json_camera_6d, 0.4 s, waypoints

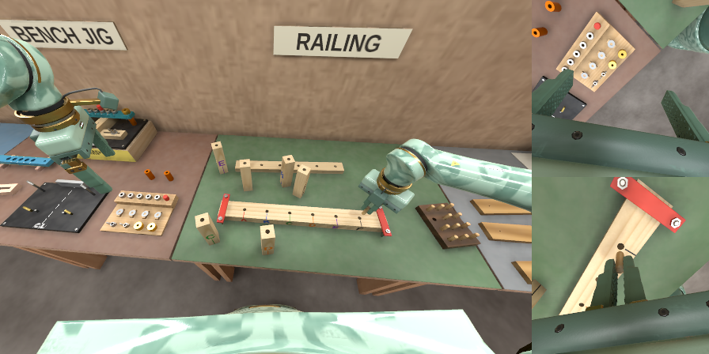R 311 94 558, 0 62 79, 65 60 -47, 10. L -360 -20 413, 0 63 77, 42 70 -57, 110. Base. Head -1 52. Camera 1417, 0 -62 -78
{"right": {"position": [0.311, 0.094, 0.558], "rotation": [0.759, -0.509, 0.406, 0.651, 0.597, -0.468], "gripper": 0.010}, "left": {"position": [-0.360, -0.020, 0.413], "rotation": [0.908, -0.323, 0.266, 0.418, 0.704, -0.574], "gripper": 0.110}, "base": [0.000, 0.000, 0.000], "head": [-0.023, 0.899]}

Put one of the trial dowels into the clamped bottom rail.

{"right": {"position": [0.312, 0.110, 0.576], "rotation": [0.759, -0.510, 0.405, 0.651, 0.597, -0.468], "gripper": 0.000}, "left": {"position": [-0.360, -0.020, 0.413], "rotation": [0.908, -0.323, 0.266, 0.419, 0.704, -0.574], "gripper": 0.110}, "base": [0.000, 0.000, 0.000], "head": [-0.023, 0.899]}
